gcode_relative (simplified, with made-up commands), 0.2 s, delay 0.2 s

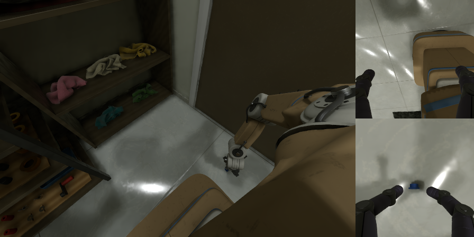R 141 -424 71, -6 -28 -96, -97 23 0, 37, tips 0 -27 146, 0 27 146. L 330 229 677, -18 0 -98, 0 -100 0, 126, tips 0 75 146, 0 -74 147. Base. Head -40 55. Camera 190 -47 882, 44 -37 -82, -64 -77 0

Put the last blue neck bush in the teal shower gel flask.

T1 G91 G1 X0.4 Y-0.2 Z-12.6 A-0.1 B0.3 C0.9 S37.3
